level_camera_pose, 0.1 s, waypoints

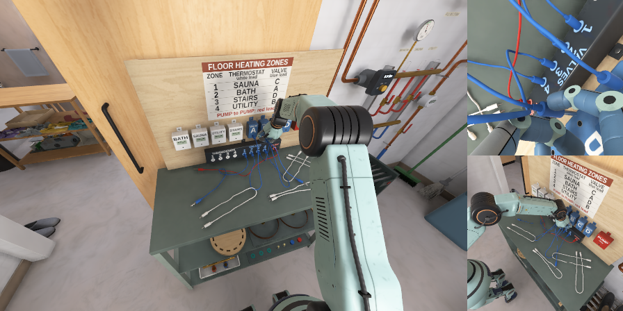R 182 512 691, -11 93 36, -26 -37 89, 20, tips 0 28 99, 13 4 134, -13 4 134. Base. Camera 685, 0 66 75, 100 0 0
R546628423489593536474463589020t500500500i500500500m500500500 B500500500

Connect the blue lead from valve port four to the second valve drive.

R548627426486591539470458586006i490498495m509498495
